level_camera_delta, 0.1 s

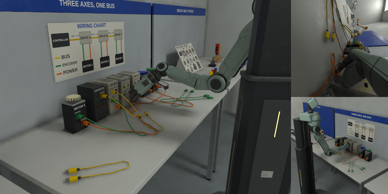R -80 474 1326, -59 73 34, -50 0 -87, 2, tips 22 41 148, 23 71 150, 8 54 76, -14 51 68. Base. Camera 521, 0 32 95, 100 0 0

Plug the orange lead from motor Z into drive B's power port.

R492500506500500500498t502529488i504469486m500500500r500500499
